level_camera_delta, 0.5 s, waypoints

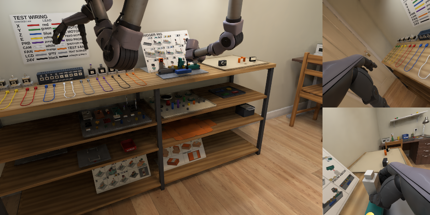R 233 307 1561, -24 69 68, 94 -1 33, 24, tips 15 27 124, 22 66 125, 5 66 125, -12 43 56, -28 40 51. L -386 96 949, -25 97 -7, 97 25 7, 96, tips 15 12 123, 26 -105 124, 5 -106 125, -16 -106 122, -40 -102 103. Base. Camera 1236, -2 39 92, 100 5 0

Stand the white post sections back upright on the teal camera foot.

R500510500500500499486t503528490i499485495m500484494r500500500l500499501 L500500500 B500500500
